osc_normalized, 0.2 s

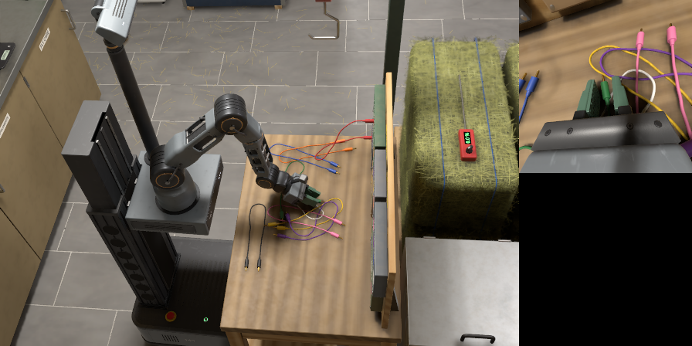R 531 65 25, 85 -8 -52, -9 -100 1, 23. Base. Camera 699 -1162 1812, -17 59 -79, 98 14 -10

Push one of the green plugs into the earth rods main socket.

[0.000, -0.002, -0.021, 0.000, 0.000, 0.000, 0.51, 0.000, 0.000, 0.000]
